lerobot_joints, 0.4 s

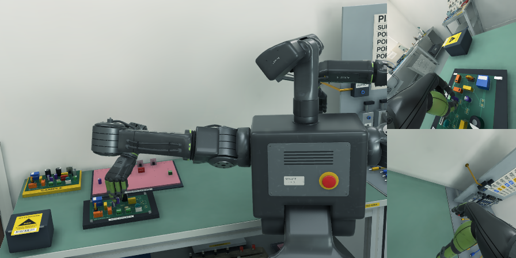R joints 113 22 -89 107 -103 99 -83, 459 -38 1053, 0 0 -100, 97 -26 0, 96, tips 15 -12 123, 21 106 124, 4 106 125, -13 107 122, -28 104 102. L joints 50 104 -65 105 81 -111 158, 190 599 879, -3 1 -100, 92 -40 -3, 0, tips 15 -36 125, 16 -60 126, 6 -43 69, -10 -40 61, -21 -40 56. Torso joints 348. Base. Camera -1204 83 1559, 94 17 -30, 15 -99 -7
{"right_j1.pos": 113.1, "right_j2.pos": 21.8, "right_j3.pos": -88.5, "right_j4.pos": 107.4, "right_j5.pos": -103.2, "right_j6.pos": 99.3, "right_j7.pos": -82.7, "right_grip.pos": 100, "right_thumb_x.pos": 15.0, "right_thumb_y.pos": -12.0, "right_thumb_z.pos": 123.1, "right_index_x.pos": 21.1, "right_index_y.pos": 105.6, "right_index_z.pos": 124.2, "right_middle_x.pos": 4.0, "right_middle_y.pos": 106.3, "right_middle_z.pos": 125.3, "right_ring_x.pos": -12.5, "right_ring_y.pos": 106.7, "right_ring_z.pos": 121.6, "right_little_x.pos": -28.2, "right_little_y.pos": 104.4, "right_little_z.pos": 102.2, "left_j1.pos": 49.8, "left_j2.pos": 103.6, "left_j3.pos": -64.6, "left_j4.pos": 104.8, "left_j5.pos": 81.1, "left_j6.pos": -110.5, "left_j7.pos": 158.3, "left_grip.pos": 0, "left_thumb_x.pos": 15.4, "left_thumb_y.pos": -36.2, "left_thumb_z.pos": 124.6, "left_index_x.pos": 16.1, "left_index_y.pos": -59.7, "left_index_z.pos": 125.8, "left_middle_x.pos": 6.1, "left_middle_y.pos": -43.5, "left_middle_z.pos": 69.3, "left_ring_x.pos": -9.8, "left_ring_y.pos": -40.3, "left_ring_z.pos": 61.4, "left_little_x.pos": -20.9, "left_little_y.pos": -39.9, "left_little_z.pos": 55.8, "t1.pos": 348.4, "forward.pos": 0.0, "left.pos": 0.0, "turn_left.pos": 0.0}

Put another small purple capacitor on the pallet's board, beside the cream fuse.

{"right_j1.pos": 113.1, "right_j2.pos": 21.8, "right_j3.pos": -88.5, "right_j4.pos": 107.4, "right_j5.pos": -103.2, "right_j6.pos": 99.3, "right_j7.pos": -82.7, "right_grip.pos": 100, "right_thumb_x.pos": 14.9, "right_thumb_y.pos": -12.0, "right_thumb_z.pos": 123.1, "right_index_x.pos": 21.1, "right_index_y.pos": 105.6, "right_index_z.pos": 124.3, "right_middle_x.pos": 3.9, "right_middle_y.pos": 106.3, "right_middle_z.pos": 125.3, "right_ring_x.pos": -12.6, "right_ring_y.pos": 106.7, "right_ring_z.pos": 121.6, "right_little_x.pos": -28.2, "right_little_y.pos": 104.3, "right_little_z.pos": 102.2, "left_j1.pos": 48.7, "left_j2.pos": 102.6, "left_j3.pos": -66.1, "left_j4.pos": 104.3, "left_j5.pos": 80.7, "left_j6.pos": -108.8, "left_j7.pos": 159.9, "left_grip.pos": 0, "left_thumb_x.pos": 16.0, "left_thumb_y.pos": -40.9, "left_thumb_z.pos": 123.4, "left_index_x.pos": 16.6, "left_index_y.pos": -55.1, "left_index_z.pos": 124.7, "left_middle_x.pos": 6.0, "left_middle_y.pos": -43.3, "left_middle_z.pos": 69.9, "left_ring_x.pos": -9.8, "left_ring_y.pos": -40.2, "left_ring_z.pos": 61.7, "left_little_x.pos": -20.4, "left_little_y.pos": -39.4, "left_little_z.pos": 56.0, "t1.pos": 348.4, "forward.pos": 0.0, "left.pos": 0.0, "turn_left.pos": 0.0}
